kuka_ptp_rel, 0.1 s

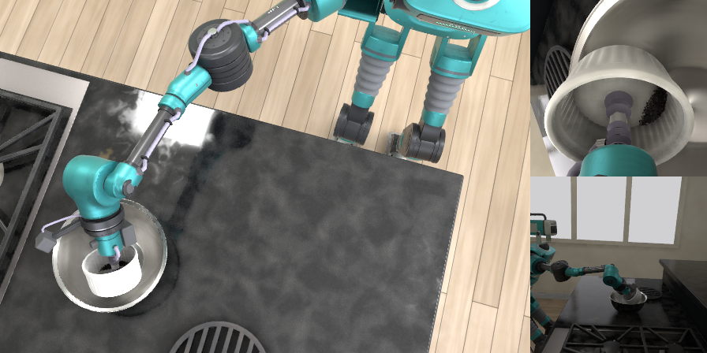R joints 116 42 -67 35 98 -62 -161, 692 -441 68, 67 30 -68, -28 -74 -61, 0. Torso joints 381. Camera 734 -176 1060, -27 -7 -96, -27 96 0

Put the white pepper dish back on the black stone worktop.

PTP_REL {A1 1.08, A2 2.47, A3 -1.23, A4 5.63, A5 -1.27, A6 -3.10, A7 3.74}
